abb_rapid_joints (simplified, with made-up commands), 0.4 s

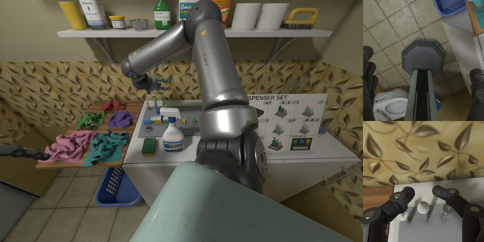R joints -37 136 17 103 -68 -30 -76, 599 -604 1059, 43 -75 -51, -87 -50 0, 24, tips 0 -21 145, 23 102 129, 0 20 147, -23 102 129. L joints 143 10 -117 96 -69 50 -98, 485 29 1132, 0 0 -100, 0 -100 0, 126, tips 0 76 145, 23 -74 147, 0 -74 147, -23 -74 147. Torso joints 673. Base. Head -61 42. Camera 96 -74 1406, 36 -64 -68, -87 -49 0
T_ROB_R: MoveAbsJ [-36.7,136.0,17.5,102.5,-68.1,-29.7,-75.6], v10, fine, tool0;
T_ROB_R: g_MoveTo 23.7;
T_ROB_R: Set_thumb [0.0,-21.5,145.1];
T_ROB_R: Set_index [23.0,102.2,129.4];
T_ROB_R: Set_middle [0.0,19.9,146.5];
T_ROB_R: Set_ring [-23.0,102.2,129.4];
T_ROB_L: MoveAbsJ [142.9,10.1,-117.0,95.9,-69.2,49.9,-97.6], v10, fine, tool0;
T_ROB_L: g_MoveTo 126.1;
T_ROB_L: Set_thumb [0.0,75.7,144.9];
T_ROB_L: Set_index [23.0,-74.0,146.6];
T_ROB_L: Set_middle [0.0,-74.0,146.6];
T_ROB_L: Set_ring [-23.0,-74.0,146.6];
Set_torso [673.2];
Set_base [0.0,0.0,0.0];
Set_head [-60.5,42.4];

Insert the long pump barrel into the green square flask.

T_ROB_R: MoveAbsJ [-38.8,135.2,17.9,102.7,-67.0,-32.3,-75.8], v40, fine, tool0;
T_ROB_R: g_MoveTo 23.9;
T_ROB_R: Set_thumb [0.0,-21.0,144.5];
T_ROB_R: Set_index [23.0,102.5,129.9];
T_ROB_R: Set_middle [0.0,20.3,146.6];
T_ROB_R: Set_ring [-23.0,102.5,129.9];
T_ROB_L: MoveAbsJ [142.8,10.2,-117.0,96.1,-69.1,49.7,-97.5], v10, fine, tool0;
Set_torso [674.5];
Set_base [0.0,0.1,0.0];
